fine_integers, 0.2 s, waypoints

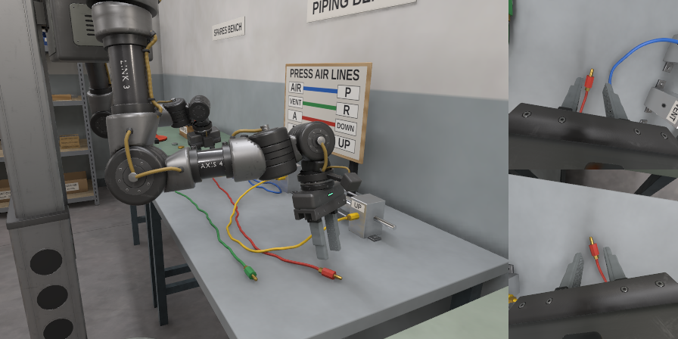R 354 -490 62, 7 -25 -97, -96 -29 0, 35. L 424 239 61, 19 19 -96, 98 -9 17, 36. Base. Camera -84 -938 394, 50 82 -28, 86 -52 1
35430,-49036,6173,23808,-17706,3148,3547,42376,23945,6056,-22743,-21109,-4154,3557,0,0,0

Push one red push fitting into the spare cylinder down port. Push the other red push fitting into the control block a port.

35435,-49040,5461,23892,-17607,3158,3547,42474,23665,5350,-22680,-21008,-3931,3557,5,0,0
